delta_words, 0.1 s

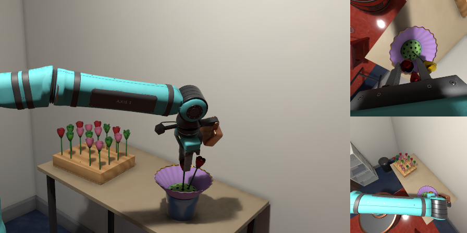R 60 513 1071, 0 96 28, -31 -27 91, 39. Base. Camera 735, 2 32 95, 100 -6 0

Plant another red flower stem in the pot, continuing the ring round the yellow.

R left 18 up 36 away 17 tipnear 1 B500500500
